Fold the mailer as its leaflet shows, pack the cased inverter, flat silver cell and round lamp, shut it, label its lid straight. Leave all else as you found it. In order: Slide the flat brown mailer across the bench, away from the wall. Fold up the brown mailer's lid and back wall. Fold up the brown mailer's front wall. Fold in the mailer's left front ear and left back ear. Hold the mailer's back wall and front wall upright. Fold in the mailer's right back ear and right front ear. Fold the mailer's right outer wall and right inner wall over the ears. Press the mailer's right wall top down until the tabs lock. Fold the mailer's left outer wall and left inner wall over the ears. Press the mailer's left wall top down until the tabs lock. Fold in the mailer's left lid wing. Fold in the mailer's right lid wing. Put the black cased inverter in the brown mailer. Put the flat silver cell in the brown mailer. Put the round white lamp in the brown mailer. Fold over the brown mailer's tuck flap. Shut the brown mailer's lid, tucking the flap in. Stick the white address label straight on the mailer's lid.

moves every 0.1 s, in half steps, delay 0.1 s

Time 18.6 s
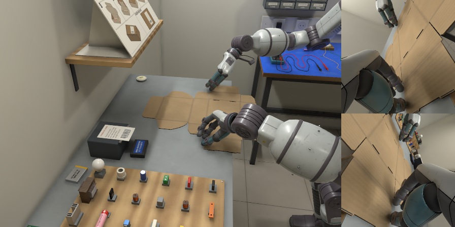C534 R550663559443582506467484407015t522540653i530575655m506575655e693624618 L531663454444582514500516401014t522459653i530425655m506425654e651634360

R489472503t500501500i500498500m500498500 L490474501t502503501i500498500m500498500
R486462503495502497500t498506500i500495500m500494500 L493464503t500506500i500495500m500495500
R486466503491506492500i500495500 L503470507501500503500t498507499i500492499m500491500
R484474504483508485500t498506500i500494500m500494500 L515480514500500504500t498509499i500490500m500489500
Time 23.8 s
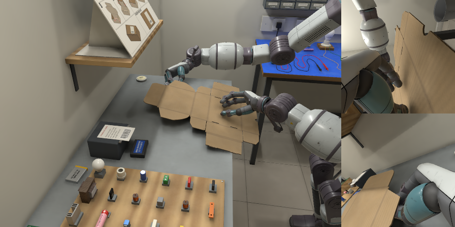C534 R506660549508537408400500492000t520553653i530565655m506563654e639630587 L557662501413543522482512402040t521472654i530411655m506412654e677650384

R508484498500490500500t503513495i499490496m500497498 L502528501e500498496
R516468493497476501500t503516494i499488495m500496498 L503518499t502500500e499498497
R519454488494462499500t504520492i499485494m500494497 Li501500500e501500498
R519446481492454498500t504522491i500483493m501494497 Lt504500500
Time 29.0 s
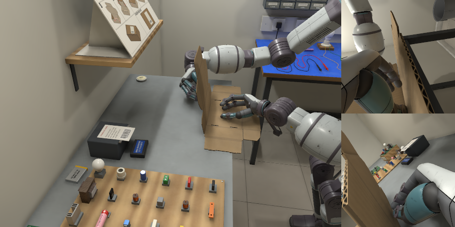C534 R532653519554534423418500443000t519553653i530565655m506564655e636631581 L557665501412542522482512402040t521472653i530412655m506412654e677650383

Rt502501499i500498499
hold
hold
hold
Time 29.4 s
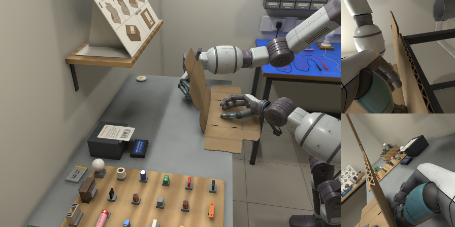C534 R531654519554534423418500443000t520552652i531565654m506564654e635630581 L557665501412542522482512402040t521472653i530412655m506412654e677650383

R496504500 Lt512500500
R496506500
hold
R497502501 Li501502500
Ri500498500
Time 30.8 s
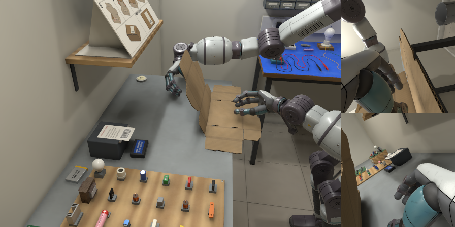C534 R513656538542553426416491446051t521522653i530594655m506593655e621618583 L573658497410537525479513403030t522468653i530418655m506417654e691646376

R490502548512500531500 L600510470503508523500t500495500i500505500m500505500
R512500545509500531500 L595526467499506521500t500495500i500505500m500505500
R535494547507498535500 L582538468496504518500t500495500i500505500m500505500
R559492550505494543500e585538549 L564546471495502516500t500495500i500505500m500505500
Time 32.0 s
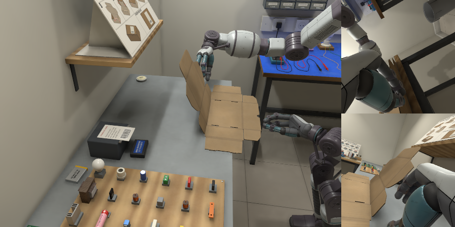C534 R546651564489579440458441430052t521522653i530594654m506594654e671632604 L597676486403508522478500402000t522451653i530435655m506435654e711635365

R559492442527486521500 Lt503473489i499518492m501509496
R545494422533490515500 Lt502482493i499513494m500505498
R530496404538492511500 Lt501491497i498507497m500501500
R518500389541492506500 L500502500t500499499i497501499m500498501
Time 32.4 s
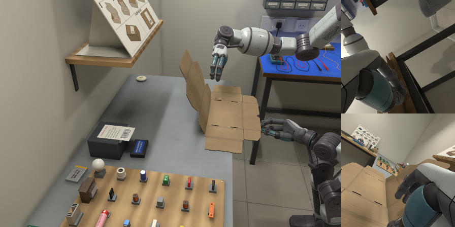C534 R557650552480588457473453416052t521522653i530594654m506594654e680633606 L595678486402506520480500402000t521447652i532436655m506439653e712636366

R508502386542494504500 Lt500501499i499501499m500498501
R502508384542494504500 Lt500501500
R495514389539496505500
R487522401535496505500 Lt500499500
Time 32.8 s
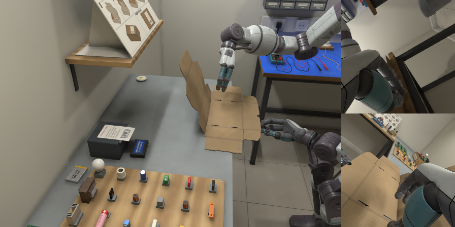C534 R558651532479596481477476405052t521522653i530594654m506594654e674632605 L595678486402507520480500402000t520449652i530435654m506437653e712636366

R482530421526496504500
R477534449517498503500
R481536477
R490536494502500501500 Li500502500
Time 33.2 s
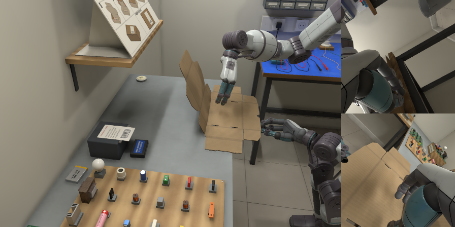C534 R555657516476597500480495402052t521522653i530594654m506594654e662634598 L595678486402507520480500402000t520449652i530435654m506437654e712636366

R498536499 L488500504
R500536500 L462500509
R500530500 L450500509
R500530500 L466502505
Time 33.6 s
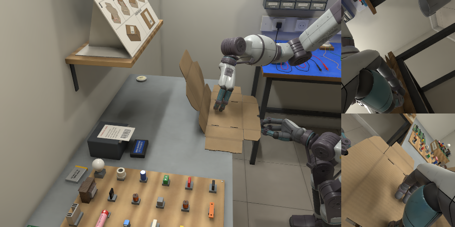C534 R554662516475597502480496402052t521522653i530594654m506594654e662635596 L592678487402506520480500402000t520449652i530435655m506437654e709637367

R499530502
Ri500501501
hold
hold
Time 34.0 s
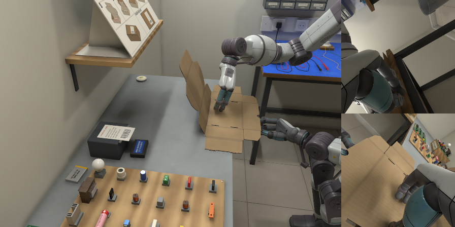C534 R554663515475597502479497402052t520521653i529593654m506594654e662635596 L588678487402507520480500402000t520449652i530435655m506437654e706638368

Rt503501501i501502501 L495500501i500502499
L492500502
Rt504501501 L492500502
L492500502
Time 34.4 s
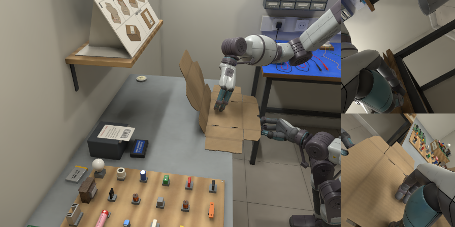C534 R554663515475597502479497402052t520522653i529593654m506594654e662635596 L588678487402507520480500402000t520449652i530435655m506437654e705639368

Ri501502501 Lt501498499
Rt504501500
Rt505501500i501503501
L497492501t501498500
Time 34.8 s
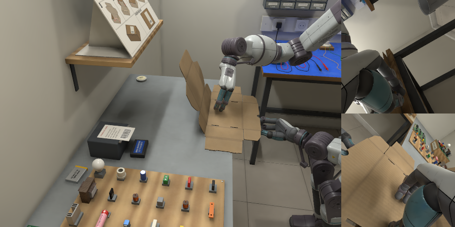C534 R554662515475597502480496402052t520521653i530593655m506594654e662635596 L588678487402507520480500402000t520449652i530435655m506437654e705639368

L498480499
Rt505501501 L500470500499500497500
L500466500497500493500
Ri501504500 L497462501499500490500
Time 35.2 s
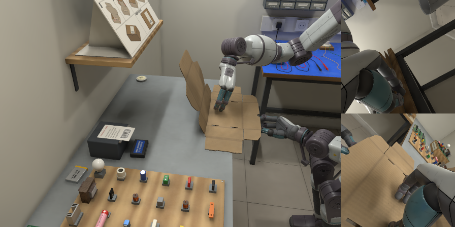C534 R554662516475597501480496402052t520521653i530593655m506594654e662635596 L588675487402507520480500402000t520449652i530435655m506436654e706638367

Rt505501501 L493458500497500489500
L486454503498500487500
Rt505501501 L481452505498500485500e502508513
L473454507496500479500
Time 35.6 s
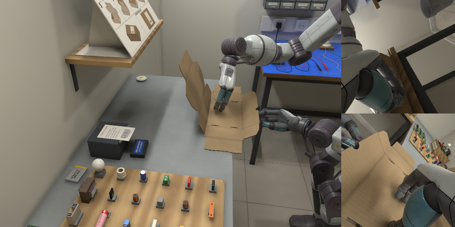C534 R554662516475597502480497402051t521522653i530594654m506594654e662635596 L588667487403516520480499402000t520449652i530435655m506437653e708638367

Rt505500500 L467458508495500474500
L459462510494500471500
Ri501502501 L456468511494500471500
Rt505499501 L452474513493500473500
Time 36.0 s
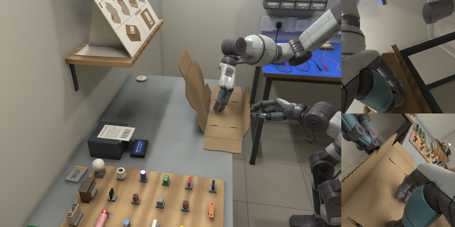C534 R554662516475597502479497402052t521522653i530595654m506594654e662635596 L583659488407533519480500402000t520449652i530435655m506438653e705642372

L450482514495500474500
L448488513494500475500e432530543
Rt506499501 L451496512496500476500e433526541
L456502511495500478500i500503499e435520533
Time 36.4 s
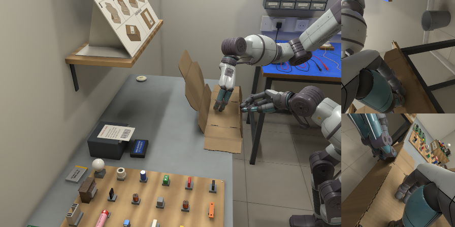C534 R553662516475597502480497402052t521522653i530594655m506594654e662635596 L573655491416551518479500402000t520449652i530435655m506438653e689649382

L463506508495498481500t501497499e441514525
L466506505496498484500t502485495i499511496m500504498e452508518
L472510504498500487500t504475490i498518492m501507496e464506513
L480510502498500492500t504472488i498520491m501508496e476504509
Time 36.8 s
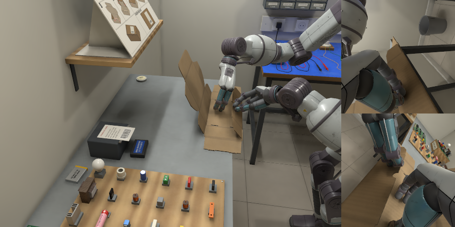C534 R553662516475597502480497402051t521522653i530594655m506594654e662635596 L569655492422560516480500402000t521448652i531436655m506437654e681651385

hold
hold
Rt506498500 L487508502
hold
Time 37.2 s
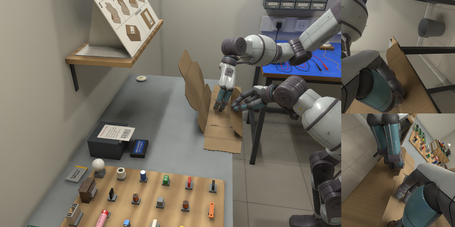C534 R553662516475597502480497402051t521522653i530594655m506594654e662635596 L568656492424563516480500402000t519446652i529436654m506438653e678651386

Lt505475489i500518492
Lt504482492i501513494m500504498
Lt503490495i502508497m499501499
Lt502497498i502503499m499499501
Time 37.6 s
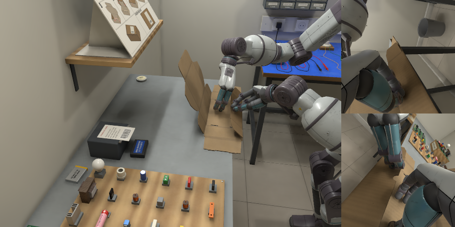C534 R553662516475597502480496402052t521522653i530594655m506594654e662635596 L567656492424563516480500402000t519447652i529436654m506438653e678651386

Lt501503500i500499500m499497501
hold
Ri500503500 Lt500501500i500498501m500498501
hold
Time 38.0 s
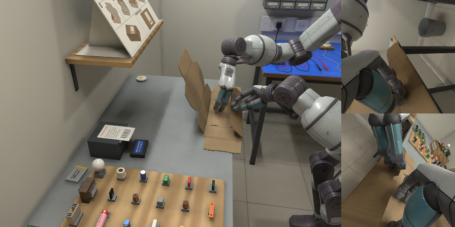C534 R553662516475597502480496402052t521522653i530594655m506594654e662635596 L567655492424563516480500402000t519450652i531436654m505435654e678651386

Lm501501500
hold
Rt506498501i501503501 Lt501499500
L498510499500500504500i500499500
L511506497503500511500
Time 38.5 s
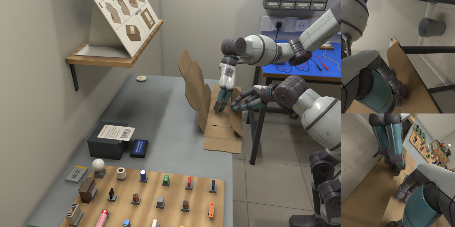C534 R554663516475597502480497402052t521522653i529594654m506594654e662635596 L567655492424563516480500402000t519450652i531437654m506436654e678651386

L522506495504500516500
Rt506498502 L530506493504500521500
L536510491504500521500
L538514491504500521500
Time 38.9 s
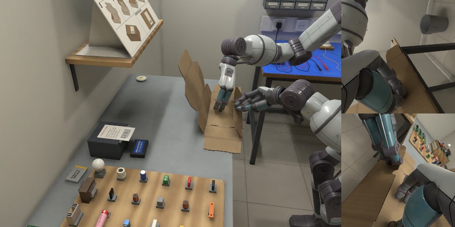C534 R553662516475597502480497402052t521522653i530594655m506594654e662635596 L572655491417553517479500402000t519450652i531436654m506436654e690648381

L536518491505500522500t502499500i500501500m500501500e572478474
L534522490505500522500e568476473
Rt506497500 L533528492504500524500t502498500e558472470
L531530491503500525500e547470465
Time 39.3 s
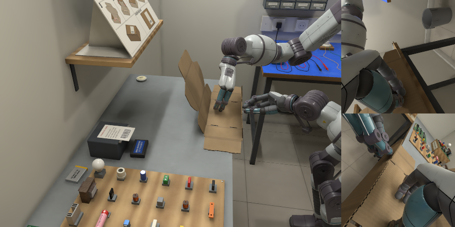C534 R554662516475597503480497402051t521523654i530594655m506594654e662635596 L580657489410539519479500402000t520450652i531436655m506436654e703643375

L520524494505500519500e530478474
L509514496e513490487
L499504502e502498497
Le498500499
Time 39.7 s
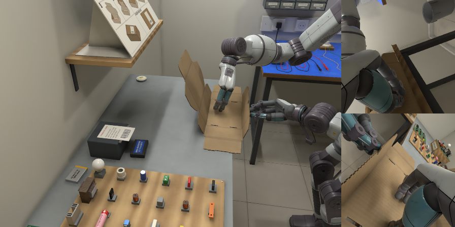C534 R553662516475597502480497402052t521522653i530594655m506594654e662635596 L584660488406528520479500402000t520449652i531436655m506436654e707640372

Ri501504500 Li499502500
hold
L506490487505494489500t501498500i499502499
L517474468513488475500
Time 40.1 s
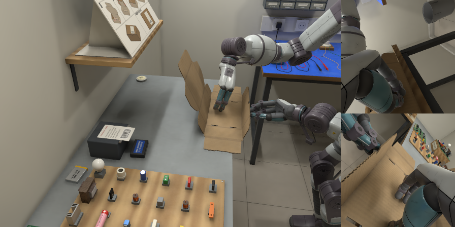C534 R553662516475597502480497402052t521522653i530594654m506594654e662635596 L584660488406529520480500402000t520450652i530436655m506436654e708640372

Ri501504501 L518464459519484460500
L509464461524480453500
Ri501503501 L497466466526478450500
L494468468527478448500
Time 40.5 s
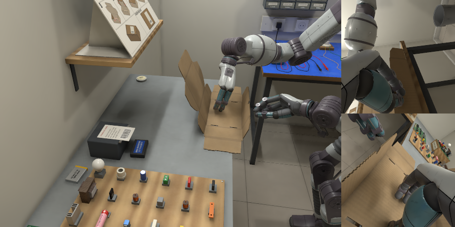C534 R553662516475597502480497402052t522522653i530594654m506594654e662635596 L588654480416552515494519402000t520449652i530435655m506436654e718640378

L486468468527478448500
Rt506497501 L479470466527478448500
L468474464525478447500e467536557
L460476462527478448500
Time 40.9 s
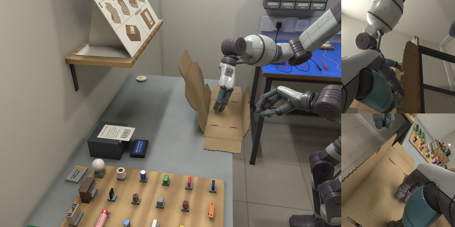C534 R553662516475597502480497402052t522522653i530594655m506594654e662635596 L587649474434573516516534407000t520449652i530435655m506436654e718644386

L448478459526478450500
Rt506496500 L437482457526478450500
L428488456525478452500
L424498459525478452500e403524525
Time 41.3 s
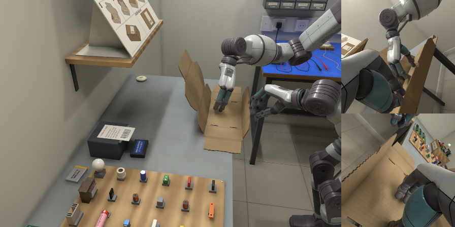C534 R553662516475597502480497402052t522522653i530594655m506594654e662635596 L579644466460589524543540419000t520449652i530435655m506436654e704650393

Rt506497501 L423508465523478451500e403520528
Ri500504501 L423516469521478450500e406516527
L423524472521476450500
L425530473521476450500
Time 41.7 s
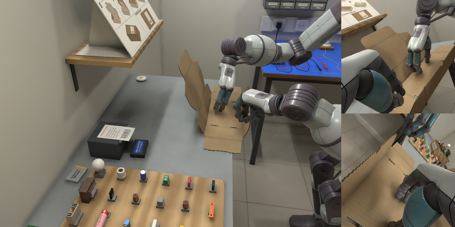C534 R553662516475597502480496402052t522521653i530594655m506594654e662635596 L565645458488593536567534434000t520449652i530435655m506436654e684655398

L428536475518476450500
L427538477518476450500
Ri501505501 L428542480519476449500
L431544482518478450500e433492495
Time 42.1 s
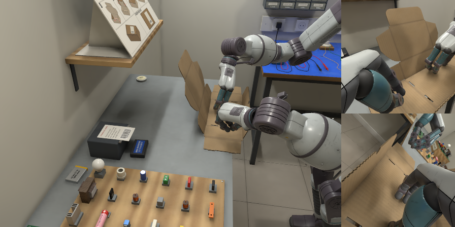C534 R553662515475597502480497402052t521521653i530594655m506594654e662635596 L552651453514585550586515451000t520449652i530435655m506436654e668655402

L452536487512484465500e456488476
L476518493505492484500e485492479
Le501498491
Rt505498501 L499502502499498502500
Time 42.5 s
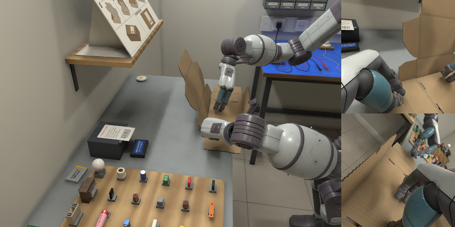C534 R553662515475597502480496402052t522521653i530593655m506594654e662635596 L543657451529574561592496462000t520449652i530435655m506436654e657653400

hold
hold
Lt501504501i500493501m500498500
Lt498525504i501465503m499478504
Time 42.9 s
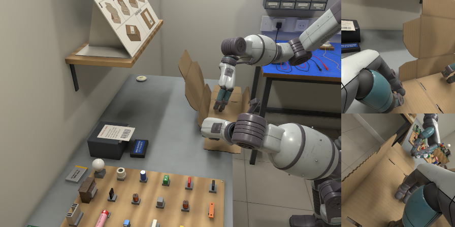C534 R553662516475597502480496402052t521522653i530594655m506594654e662635596 L543657451527574561593496463000t520449652i530435655m506436654e658653400

Rt506497501i500505500 Lt501560499i503431494m499441500
Lt499577487i500418478m500420487
Lt500563480i499439473m501430476
Lt500539480i498469480m501459479
